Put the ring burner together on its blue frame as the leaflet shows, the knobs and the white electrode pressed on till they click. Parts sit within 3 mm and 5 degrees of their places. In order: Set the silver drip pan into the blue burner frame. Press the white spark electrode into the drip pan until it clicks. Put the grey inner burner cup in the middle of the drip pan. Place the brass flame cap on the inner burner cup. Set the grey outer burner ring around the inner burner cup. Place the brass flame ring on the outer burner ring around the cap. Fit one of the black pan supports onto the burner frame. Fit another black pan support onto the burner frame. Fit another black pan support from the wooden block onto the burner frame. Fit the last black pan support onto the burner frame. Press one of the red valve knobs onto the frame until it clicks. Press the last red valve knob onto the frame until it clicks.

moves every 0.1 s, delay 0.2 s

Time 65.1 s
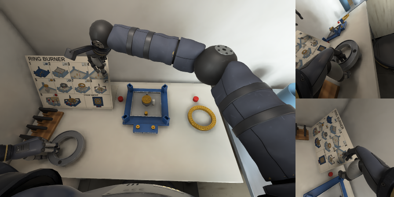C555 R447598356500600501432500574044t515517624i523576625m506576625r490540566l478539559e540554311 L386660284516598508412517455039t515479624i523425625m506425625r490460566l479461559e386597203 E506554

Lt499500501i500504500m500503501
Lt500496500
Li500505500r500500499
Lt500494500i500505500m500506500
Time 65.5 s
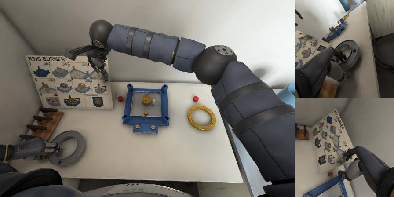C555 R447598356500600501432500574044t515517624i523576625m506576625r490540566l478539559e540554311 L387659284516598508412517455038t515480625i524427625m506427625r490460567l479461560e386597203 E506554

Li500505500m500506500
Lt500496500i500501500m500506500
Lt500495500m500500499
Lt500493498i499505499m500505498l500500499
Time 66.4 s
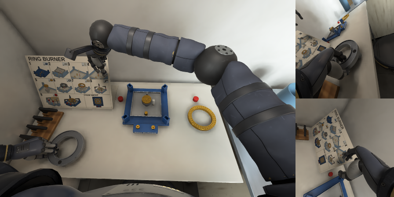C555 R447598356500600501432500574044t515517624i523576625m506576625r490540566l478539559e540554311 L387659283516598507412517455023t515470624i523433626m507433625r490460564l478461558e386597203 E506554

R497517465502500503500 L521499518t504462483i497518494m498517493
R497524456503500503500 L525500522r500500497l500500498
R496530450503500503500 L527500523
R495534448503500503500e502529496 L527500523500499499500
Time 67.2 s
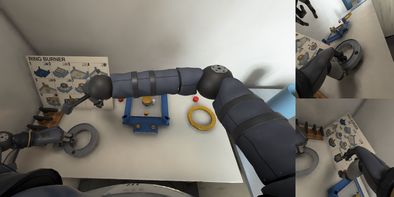C555 R443617324493599508432489573044t515517624i523576625m506576625r490540566l478539559e545571309 L402660297515599507412517455022t512472624i525437625m508435625r490460559l479460553e385601211 E506554

R497549470502500502500e499566456 L522500520
R498548479e501553457 L517500516
R499538489501500501500e502534470 L510500510t511461482r499499499
R500526496e503519481
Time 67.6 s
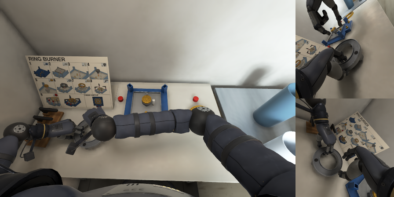C555 R441637307488599512433483572044t515517624i523576625m506576625r490540566l478539559e544602294 L412660306515599507412516455022t512472624i524437625m506435625r490459557l478459551e385605217 E506554

R501514499e502509490
Re500503497
hold
R500499501 Lt512461482r500499499
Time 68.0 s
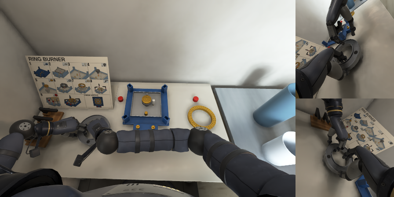C555 R441650303488598513433482572044t515517624i523576625m506576625r490540566l478539559e544613283 L414660308515599507412516455022t512472624i524436625m506435625r490458556l478459551e385606219 E506554

hold
hold
hold
R498506497500503500500
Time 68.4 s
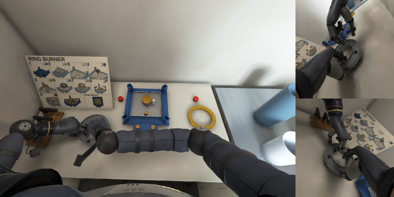C555 R441649303488598513433482572044t515517624i523576625m506576625r490540566l478539559e544613284 L414660308515599507412517455022t513472624i524436625m506434625r490457556l478459551e385606219 E506554

R496513495500505499500e491512483
R495518494500504499500e491516477
R497519495500503500500
R499515498500502500500
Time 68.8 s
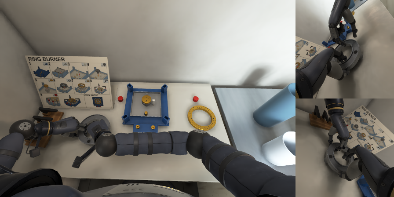C555 R440652302489598513436483575044t515517624i523576625m506576625r490540566l478539559e542615280 L414660308515599507412517455022t514472624i524436625m506434625r490457556l478459551e385606219 E506554

R500510500 Li496518493m499519491
R500505500
hold
hold
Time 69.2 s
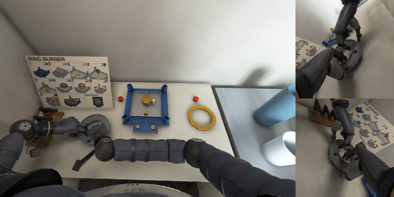C555 R439659301489599513438483577044t515517624i523576625m506576625r490540566l478539559e541619275 L414660308515599507412517455022t514472624i524436625m506434625r490457556l478459551e385606219 E506554

hold
Rt500505500i500496500m500495500 Lt511460480i498519493m499520491
hold
Ri500496500m500495500
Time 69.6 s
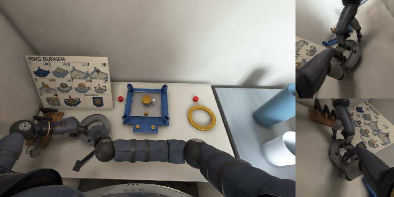C555 R439659301489599514438483577044t515517624i523576625m506576625r490540566l478539559e541619275 L414660308515599507412517455022t514472624i522435625m506435625r490457556l478459551e385606219 E506554

Rt500504500i500496500m500495500
Rt500504500i500496500m500495500
Ri500501500m500495500
Rt500504500m500501500
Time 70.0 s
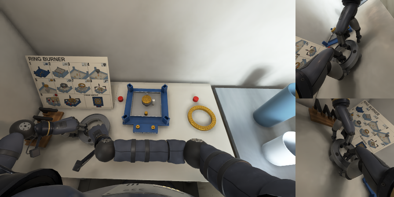C555 R439659301489599514438483577034t515522624i523572625m506571625r490540566l478539559e541619275 L414660308515599507412517455022t515471624i522435625m505435625r490457556l478459551e385606219 E506554

Rt500504500
Rt500504500
Rt500504500
Rt500504500
Lt508460481i499521493
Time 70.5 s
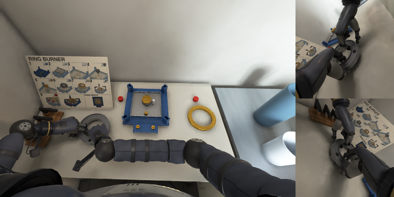C555 R439659301489599514438483577029t515528624i524573625m506571626r490540566l478539559e541619275 L414660308515599507412517455022t515471624i522434625m505435625r490457556l478459551e385606219 E506554

Rt500503500
Rt500506498i500497499m500495498
Rt502521492i499488498m500488496r500500497l501501498
Rt504534484i498481495m499481492
R500496500501500500500t505536481i498479494m499480491r500500497l501501497 L500496500501499499500
R500490499504500500500t505536481m499480491r500500497 L500490499504499499500
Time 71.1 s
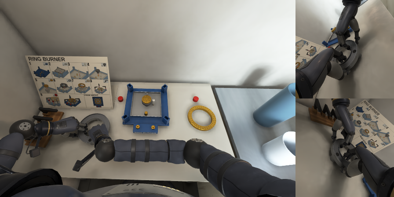C555 R439659301490599513438483577023t515533624i523572625m507570625r490540565l479539558e541619275 L414660308515599508413517455022t516471624i524434626m505435625r490457556l478459551e385606219 E506554

R500483499505500500500m499480492r500500497l501500498 L501483499505500499500
R500478498504500500500t504535482m499479491r500500497l500500498 L502478499504500499500
R504472501505500500500i498479494r500500497l500500498 L506472502505499499500t505461481i497522491m500521489
R510465504506499500500 L511465505505499498500
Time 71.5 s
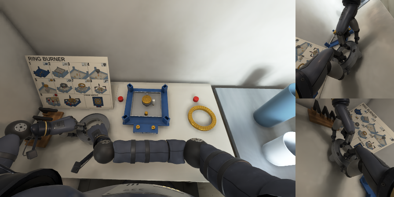C555 R440655301491598518438481576022t515535623i523572625m507571626r490540562l479540556e541618275 L414655308516598512413519455022t517471624i524433626m505434626r490457556l478459551e386605216 E506554

R517464508505499500500m498478490r500501497l500501498e513491515 L519464509505499498500
R524468512504499500500 L526467513505499498500
R531473516504499500500 L532472517
R536476520t505534483r500501498l500501498 L537476519502499499500
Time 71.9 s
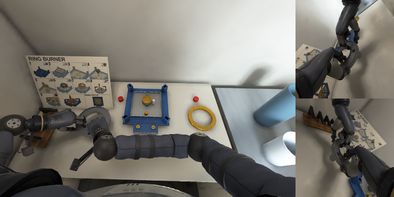C555 R445642304492597523438477575022t515535623i523573625m507571626r490541558l478540553e544616279 L420642311516597518413523456022t517471624i523434626m504434626r490457556l478459551e385603216 E506554

R539480522501498501500e540489513 L540480521502498499500
R541484523501498501500e544488511 L541484522501498498500t504461481
R542488523r500501499e545488506 L542488522501498498500
R543491523501498501500e545487503 L543491522502498498500
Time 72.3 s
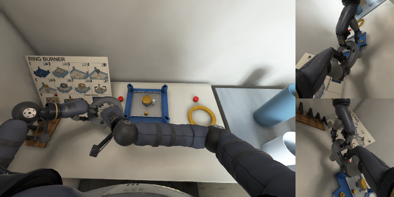C555 R461634313492597525436476573022t515535623i523573625m506571626r490542556l478542551e558612285 L436633320516597520414524455022t516471624i523434626m504434626r490457556l478459551e382605226 E506554

R543494523e546486500 L543494522502498498500
R543497524e544486496 L543497523
R542501524502499500500e542485493 L542500523502498498500
R542504523502498500500e540485491 L542503522
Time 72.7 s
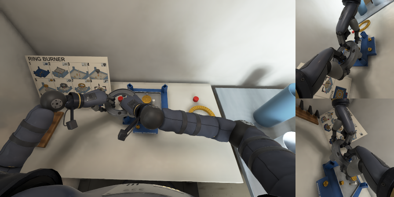C555 R480631324491597524435476572022t516535623i523573625m506571626r490542556l478542551e578606286 L455631330517597520415524453022t515471624i523434626m504434626r490457556l478459551e386611243 E506554

R541508522e537486489 L541507521502498499500
R540512522501499501500 L539512521t504461482
R535517519 L534516518501499499500
R526520514501499501500 L526520513
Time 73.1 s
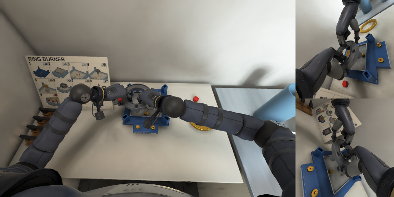C555 R498635335491596525433476571022t516535623i523573625m506571626r490542556l478542551e595600283 L473635340516596521416525451022t515471624i523434626m504434626r490457556l478459551e400619257 E506554

R516520508 L517519507
R508516503 L508515503
R502508500t504533483 L502509500
R500502498
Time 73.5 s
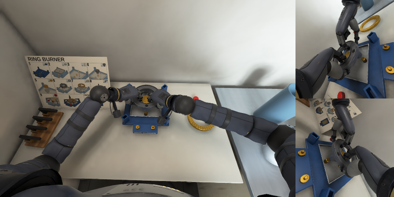C555 R509645341490597524433476570022t516535623i523572625m506570626r490542556l478542551e602598278 L483644346516597521416524451022t515471624i523434626m504434626r490457556l478459551e410624263 E506554

Lt503461482m502522488
hold
hold
Lm497520490
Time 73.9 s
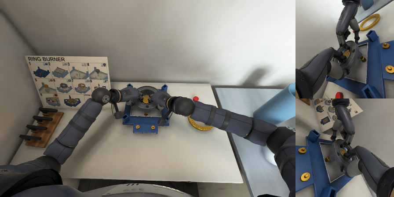C555 R509647341490597524433476570022t516534623i523572625m506570626r490542556l478542551e603599277 L484646346516596521417525451022t515471624i523434626m507434626r490457556l478459551e412624262 E506554

hold
hold
R499499497503501501500 L499499497503502499500
R497501494505503501500 L498500496504503499500
R496501492505503501500 L498500495504504499500
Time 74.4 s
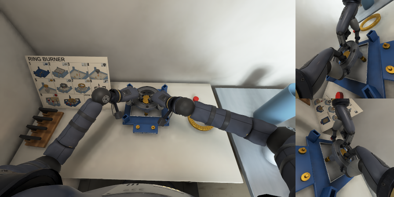C555 R509647341491596525433475570022t516534623i523572625m506570626r490542556l478542551e603599277 L484646346516596522417525451022t516471624i524434626m509434626r490457556l478459551e412624262 E506554

R497501493505503501500 L498500495504504499500
R498503495t502534483 L499503496503503499500
R499504497502501501500 L500504498
R500505499 L500505499
